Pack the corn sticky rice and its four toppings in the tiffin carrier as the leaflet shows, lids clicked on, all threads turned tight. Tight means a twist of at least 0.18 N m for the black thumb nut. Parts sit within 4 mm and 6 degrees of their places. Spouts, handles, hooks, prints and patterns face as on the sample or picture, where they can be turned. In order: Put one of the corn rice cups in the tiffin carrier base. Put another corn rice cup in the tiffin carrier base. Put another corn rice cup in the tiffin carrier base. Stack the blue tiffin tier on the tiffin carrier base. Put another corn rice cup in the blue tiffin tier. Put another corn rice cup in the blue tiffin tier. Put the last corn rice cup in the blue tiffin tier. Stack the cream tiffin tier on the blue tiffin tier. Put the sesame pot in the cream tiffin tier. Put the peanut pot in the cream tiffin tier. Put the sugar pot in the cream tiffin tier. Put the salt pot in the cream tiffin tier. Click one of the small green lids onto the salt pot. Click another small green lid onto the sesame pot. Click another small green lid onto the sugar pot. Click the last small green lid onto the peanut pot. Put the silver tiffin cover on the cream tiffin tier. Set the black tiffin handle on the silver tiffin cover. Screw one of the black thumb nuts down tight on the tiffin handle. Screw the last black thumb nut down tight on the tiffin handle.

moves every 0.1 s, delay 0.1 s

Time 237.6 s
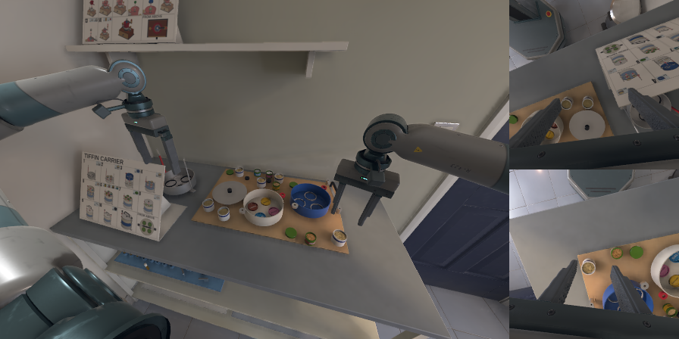C535 R570604334500600500419500559064e631546278 L421580367501600501411500546128e359530312 E527534

R518508481 L488498478
R511504489499503500500 L493498487
R508503492499503500500 L495498490
R507502492 L495498491e499504499
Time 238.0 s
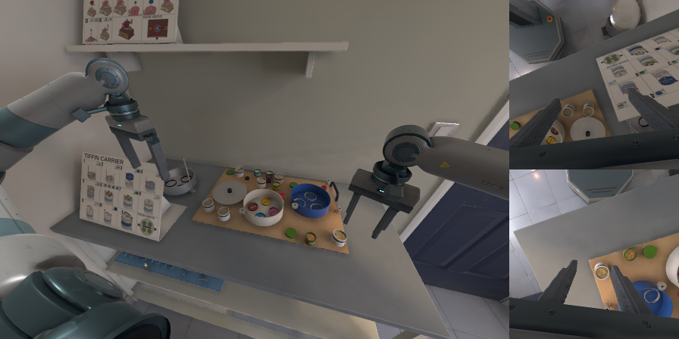C535 R576607327500600500424500565064e638548270 L416579360501600500411500546128e356548312 E527534

R506501492500502500500 L495497491e497498495
R506501492500502500500 L495498491e496495493
R507501492500502500500 L495498490e495494491
R507502493500502500500 L495499490e494491488
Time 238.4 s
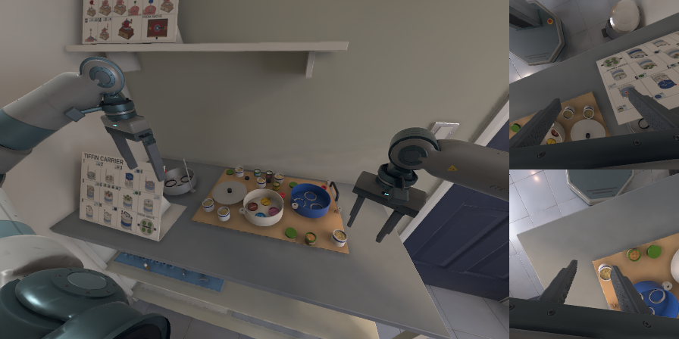C535 R578608325500600500426500567064e640549267 L415578358500600500411500546128e355550312 E527534

R507502493500502500500 L495498490e494484485
R506502493500502500500 L495499490
R506502492500503500500 L495498491
R507502492 L496498491
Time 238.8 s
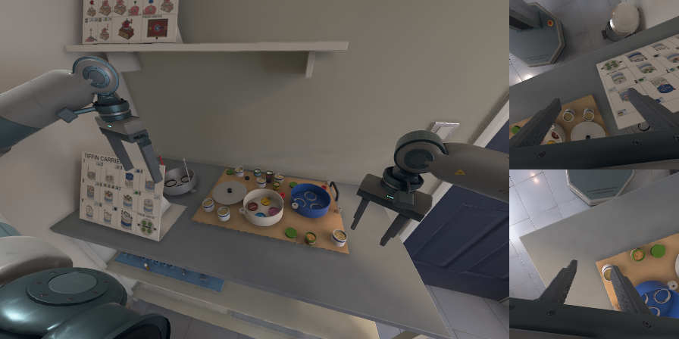C535 R580609323500600500427500568064e641549265 L413578355500600500411500546128e353544306 E527534

R507502492500502500500 L496498491
R507502493500502500500 L496498492
R507502492500503500500 L495498490
R518507481501506500500 L488496479
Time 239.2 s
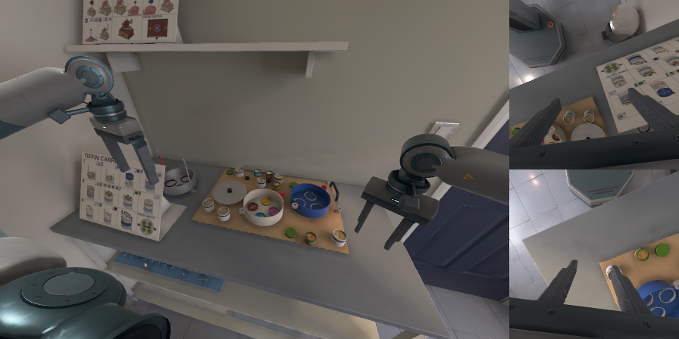C535 R583610321500600500429500570064e643550263 L412578353500600500411500546128e351539301 E527534

R532513468501511500500 L478494463
R544518455500515500500e530510445 L469492448e487462422
R549520449500517500500 L466490441e491460411
R550520448500518500500 L467490443e495471417
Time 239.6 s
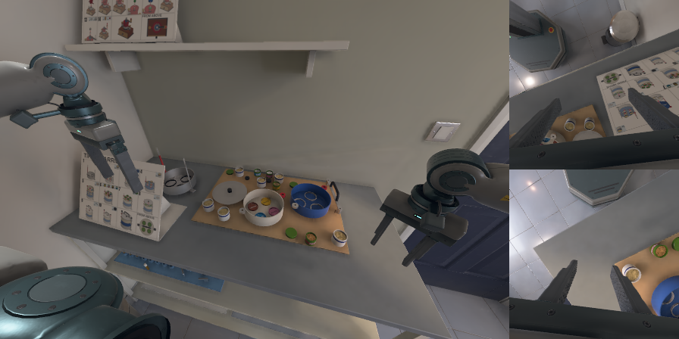C535 R593614311500600500438500579064e650552252 L404576341500600500411500546128e348530285 E527534

R550521450500518500500 L469492450
R549522451499518500500 L476495462
R549522451499517500500 L483496473
R547521452499516500500 L491498484
